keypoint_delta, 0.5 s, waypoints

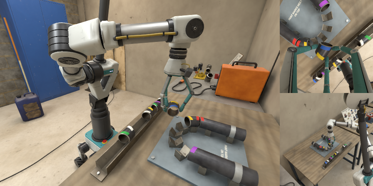R 133 262 461, -1 100 0, -95 -1 30, 49, tips 0 -40 199, 22 15 199, -22 15 198. Camera 392, 1 39 92, 100 -2 0

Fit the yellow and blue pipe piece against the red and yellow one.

R550520527461499475540499528t500519497i498486498m502488498
